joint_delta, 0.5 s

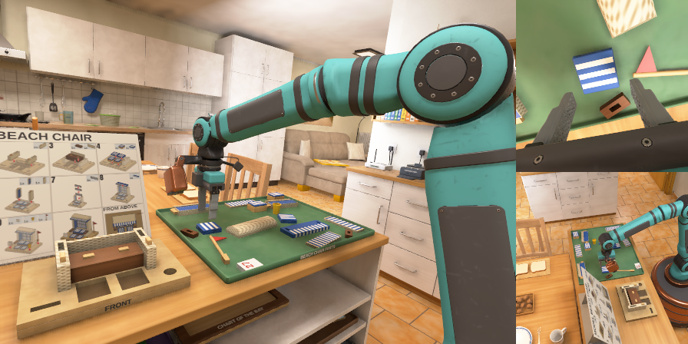R joints -33 11 97 0 73 -78, 644 377 869, 0 0 -100, -93 -36 0, 66. Base. Camera -127 427 1136, 95 -24 -18, -22 -97 9

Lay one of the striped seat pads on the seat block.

R509504510498483493500 B500500500
